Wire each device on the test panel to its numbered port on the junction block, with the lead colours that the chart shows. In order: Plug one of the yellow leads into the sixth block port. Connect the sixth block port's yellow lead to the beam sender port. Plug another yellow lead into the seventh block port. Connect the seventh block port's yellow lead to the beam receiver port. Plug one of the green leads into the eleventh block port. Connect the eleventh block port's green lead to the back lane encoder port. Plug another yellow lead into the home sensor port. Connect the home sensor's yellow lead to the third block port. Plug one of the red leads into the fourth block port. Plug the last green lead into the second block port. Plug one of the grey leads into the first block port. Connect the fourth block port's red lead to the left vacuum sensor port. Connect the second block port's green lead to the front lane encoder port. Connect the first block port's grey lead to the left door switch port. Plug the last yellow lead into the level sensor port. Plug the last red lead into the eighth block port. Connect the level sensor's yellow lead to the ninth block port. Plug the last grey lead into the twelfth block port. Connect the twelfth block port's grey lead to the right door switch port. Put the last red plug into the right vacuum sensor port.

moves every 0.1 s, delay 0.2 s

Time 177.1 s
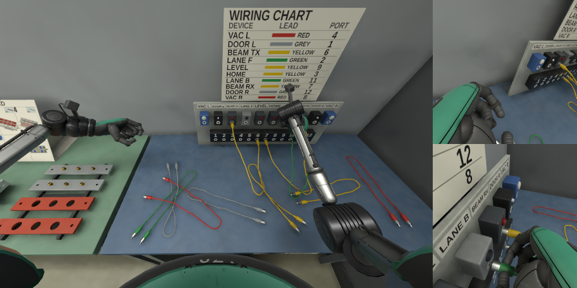C546 R581605380492583556600509501001t518535606i519557608m506543566r490540559l479539553e572592273 L426595347573565480477495403011t517472606i517434608m506457574r490460566l478461560e380563250 E500545

Rm500501498r499501499l500501499
hold
R499500501
Rm500501499r500502499l500501499
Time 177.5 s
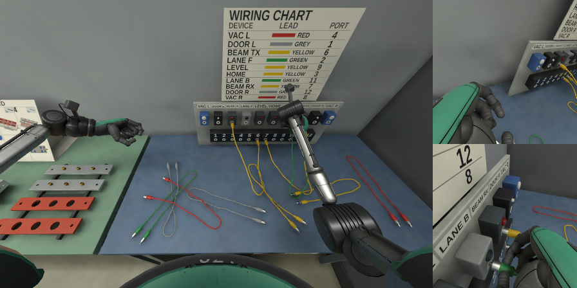C546 R581605380492583556600509501001t518535606i519557608m506544563r490541557l478541552e572592273 L426595347573565480477495403011t517472606i517434608m506457574r490460566l478461560e380563250 E500545

hold
hold
R499499502
R499498502
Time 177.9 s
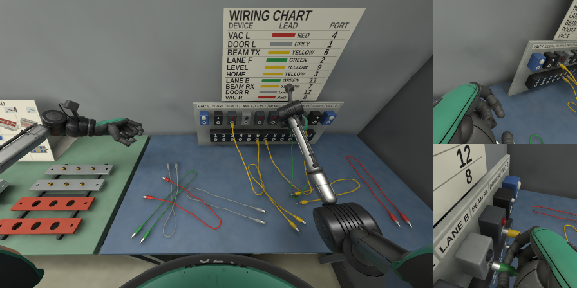C546 R581605380492583556600509501002t518535606i519557608m506545562r490543556l478542551e572592273 L426595347573565480477495403011t517472606i517434608m506457574r490460566l478461560e380563250 E500545

R499496504
R498496506
R498496508
R498496510
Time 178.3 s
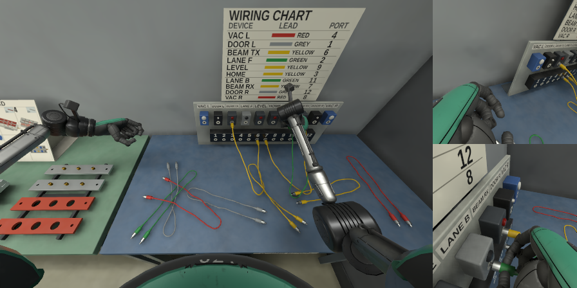C546 R581605381492583555600509500002t517535605i519558608m506545562r490543556l478542551e572592274 L426594347573565480477495403011t517472606i517434608m506457574r490460566l478461560e380563251 E500545

R497496512
R497498510
R498498506
R499498502
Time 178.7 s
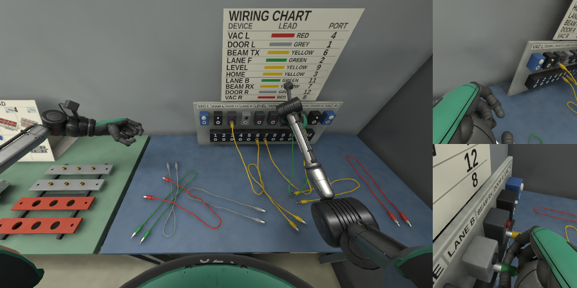C546 R580604383493583555600509500001t515535605i519558608m506545562r490543556l478542551e571590276 L426594348573566480477495403011t517472606i517434608m506457574r490460566l478461560e380563251 E500545

R499499498
R499499498
hold
hold
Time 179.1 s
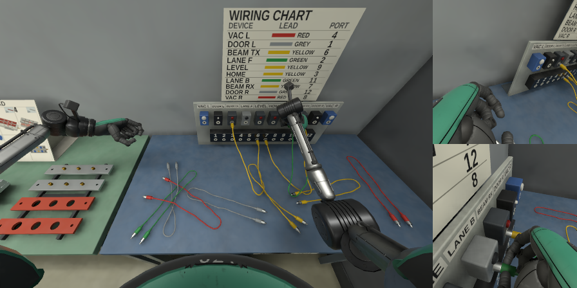C546 R581604381492583556600509500002t516535605i519558608m506545562r490543556l478542551e571591274 L426595347573565479477495403011t517472606i517434608m506457574r490460566l478461560e380563250 E500545

Rt503512494i502486491
Rt501504498i501495497
Rt500499500i499500500
Ri499501500
Rt500498501i500502500
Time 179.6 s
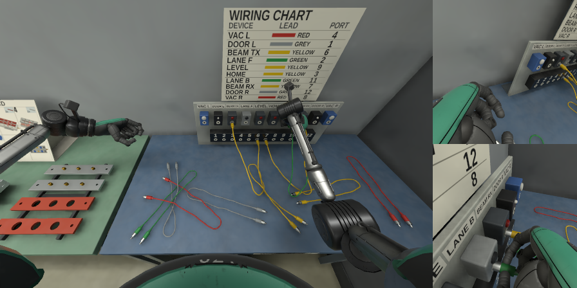C546 R581604381492583556600509501002t517535605i520558608m506545562r490543556l478542551e571591275 L426595347573565480477495403011t517472606i517434608m506457574r490460566l478461560e380563250 E500545

Rt500497501i500502499
Rt500494501i500506499m500499502r500499501l500499501
Ri499506499m500499506r500499502
Rt501498500i499504500r500498506l501498505
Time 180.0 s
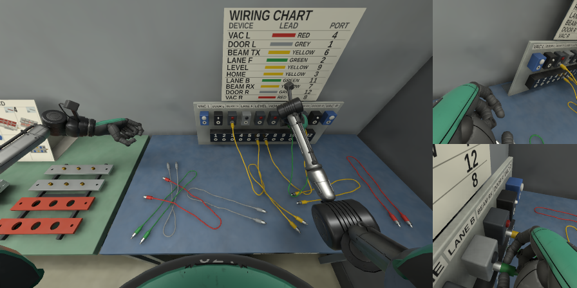C546 R580604382492583556600509501007t517532606i519561608m506545562r490543556l478542551e571591275 L426595347573565480477495403011t517472606i517434608m506457574r490460566l478461560e380563250 E500545

Ri499501500m500500506r500499504l501499504
Rm500500506l501499506
Ri500499500r500498503
R500499500m500500503r500498503l500499503
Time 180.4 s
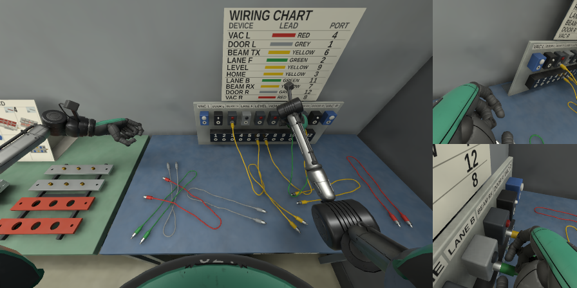C546 R580604382492583556600509501012t517528607i518566608m506544570r490541561l479540555e571591275 L426595347573565480477495403011t517472606i517434608m506457574r490460566l478461560e380563250 E500545

R501495499r500499503
R501489496l500500501
R502480488
R502475479r500501501
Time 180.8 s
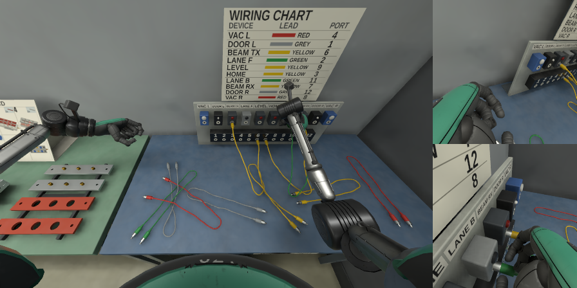C546 R581603381492583556600509501011t518528607i518566608m506544574r490539564l478539559e572591275 L426595347573565480477495403011t517472606i517434608m506457574r490460566l478461560e380563250 E500545

R502475468r500501501
R502480458e513511477
R501491447r500500501e515516466
R500501440e513519455
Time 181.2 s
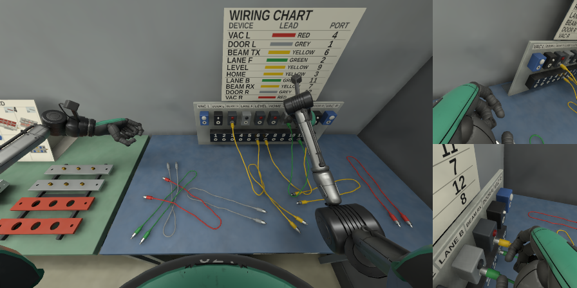C546 R581593371492582556600509501011t518529607i518566608m506544574r490540565l478539560e575594269 L426595347573565479477495403011t517472606i517434608m506457574r490460566l478461560e380563250 E500545

R499507436e510518448
R499511436e509515443
R499519442e507511441
R499529451e504507439
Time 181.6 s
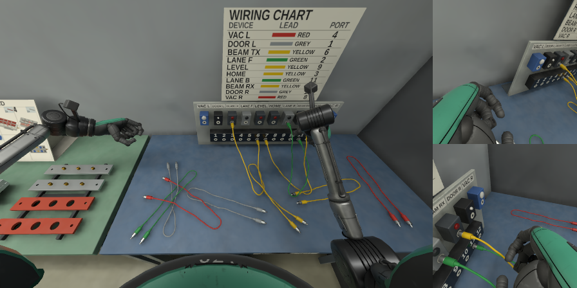C546 R581593346492582556600509501011t518529607i518566608m506544574r490540566l478539560e580601248 L426595347573565480477495403011t517472606i517434608m506457574r490460566l478461560e380563250 E500545

R499541463e501502441
R500547473e500498448
R500532485
R500512494
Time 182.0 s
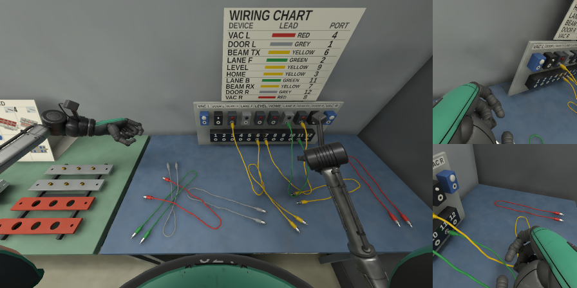C546 R581607328492582556600509501011t518529607i518566608m506544574r490540566l478539560e581602224 L426595347573565480477495403011t517472606i517434608m506457574r490460566l478461560e380563250 E500545

hold
hold
Rt500499501i499501502
Rt500493509i498509511
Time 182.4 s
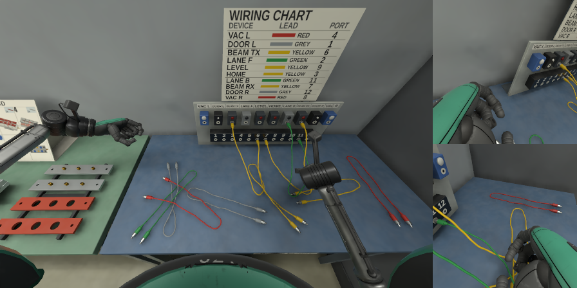C546 R581613325492583556600509501011t518529607i518566608m506544574r490540566l478539560e581602221 L426595347573565480477495403011t517472606i517434608m506457574r490460566l478461560e380563250 E500545

Rt500481517i497524517
Rt501468515i499531512
Rt499469507i500524504
hold
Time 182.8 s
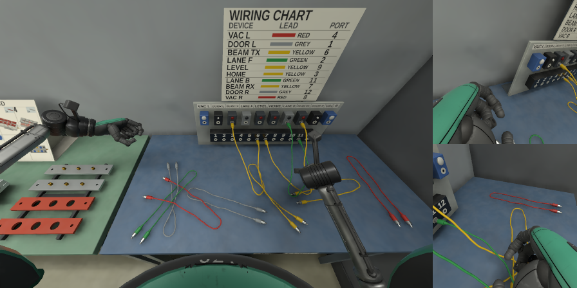C546 R581613325492583556600509501034t518515621i515585624m506544574r490540566l478539560e581602221 L426595347573565480477495403011t517472606i517434608m506457574r490460566l478461560e380563250 E500545

Rt497491498i500507499
hold
hold
hold
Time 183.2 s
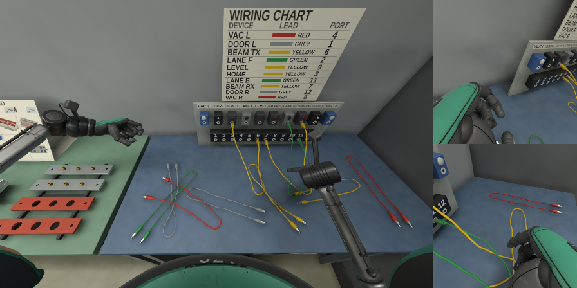C546 R581613325492583556600509501071t516489623i515605624m506544574r490540566l478539560e581602221 L426595347573565480477495403011t517472606i517434608m506457574r490460566l478461560e380563250 E500545

hold
R512504502498490499500t500510501i500495501
R522506503496482499500t500515501i500490501
R518504501497485499500t500515501i500489501
R507501500t500513500i500492499
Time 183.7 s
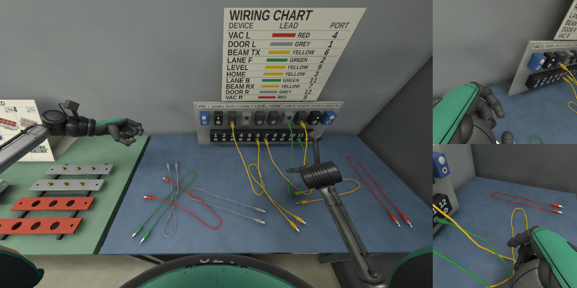C546 R584614326488584553599508509063t515494624i515599626m506544574r490540566l478539560e586600218 L426595347573565480477495403011t517472606i517434608m506457574r490460566l478461560e380563250 E500545

Rt500513500i500492499
Rt500513500i500490500
Rt500512500i500488500
Rt500510500i500488500
